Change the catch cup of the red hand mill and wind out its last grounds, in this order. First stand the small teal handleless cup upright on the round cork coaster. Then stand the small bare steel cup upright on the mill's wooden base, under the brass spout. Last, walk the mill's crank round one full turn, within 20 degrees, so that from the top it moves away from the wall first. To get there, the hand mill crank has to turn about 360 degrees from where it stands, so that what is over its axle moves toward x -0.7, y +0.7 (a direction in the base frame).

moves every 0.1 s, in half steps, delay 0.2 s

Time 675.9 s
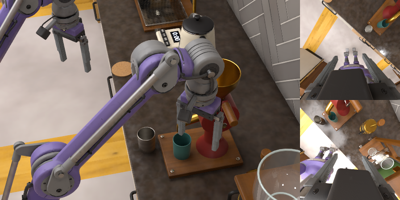C546 R521710421500600500583500444080e441697392 L439710494500600500583500444080e371701451

hold
L506506499502500498500
L514514497504502496500
L529528491507506493500
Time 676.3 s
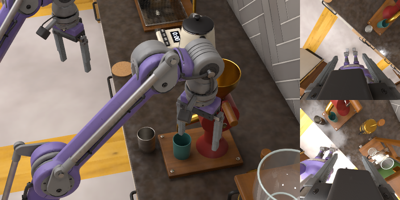C546 R521710421500600500583500444080e441697392 L439710494500600500583500444080e371701451

L547546485511508489500
L560562482512510485500
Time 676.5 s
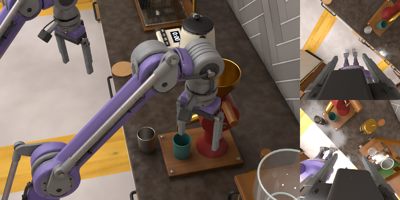C546 R521710421500600500583500444080e441697392 L441713494502600502582499443080e368699449

L570570481516514482500
L572572480518514482500
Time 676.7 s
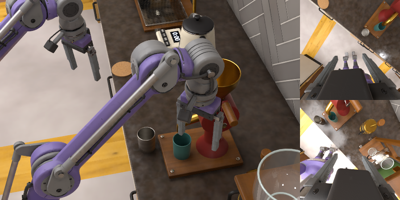C546 R521710421500600500583500444080e441697392 L447719492507600506580498440080e363696445

L574572478516512482500
L574572478516512480500
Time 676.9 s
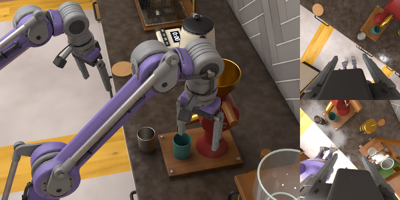C546 R521710421500600500583500444080e441697392 L455727490514598513576497435080e358694442

L574570480516514480500
L574570478516514482500
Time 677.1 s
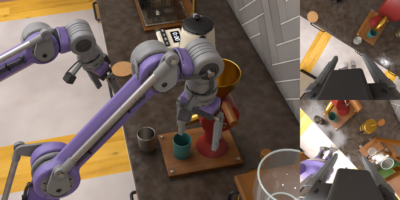C546 R521710421500600500583500444080e441697392 L464735487522596518573496432080e356693440

L574572478518514482500
L574572478518514480500
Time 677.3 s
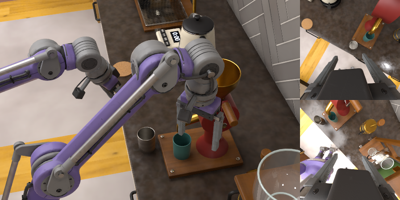C546 R521710421500600500583500444080e441697392 L472743485530593523569496427080e355692439

L572570478516512480500
L572570477516512482500
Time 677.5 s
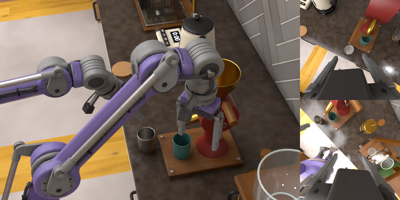C546 R521710421500600500583500444080e441697392 L480751482538589527564496424080e356692439

L574570476516514482500
L570566479516514482500
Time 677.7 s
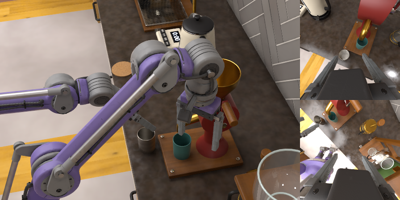C546 R521710421500600500583500444080e441697392 L488759480545584531561497421080e358693438

L562560482514512484500
L547546485511508489500
